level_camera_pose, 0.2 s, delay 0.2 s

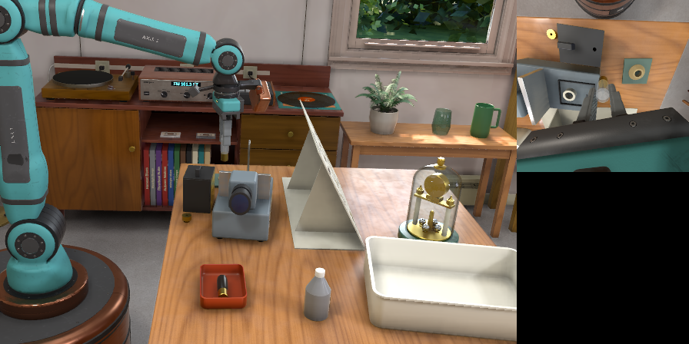R -63 549 1558, 0 100 0, -30 0 95, 21. Camera 725, 2 38 92, 100 -5 0
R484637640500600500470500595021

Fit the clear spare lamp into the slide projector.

R499635619500600500427500568014
